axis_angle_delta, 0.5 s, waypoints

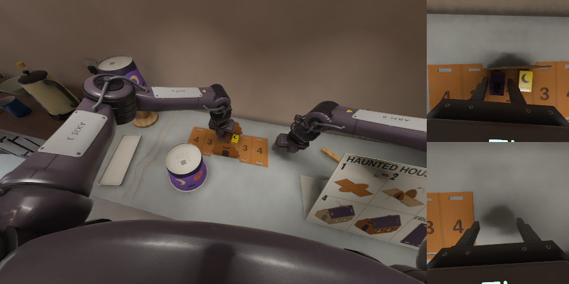R 532 -288 40, 26 -5 -97, -5 -100 3, 80. L 595 7 46, 32 -7 -95, -22 -98 0, 41. Base. Camera 129 6 616, 58 6 -81, 10 -99 0

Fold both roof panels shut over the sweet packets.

right position: 0.0 0.0 0.0
left position: 0.7 6.8 4.5; gripper: 8.0
base: 0.0 0.0 0.0
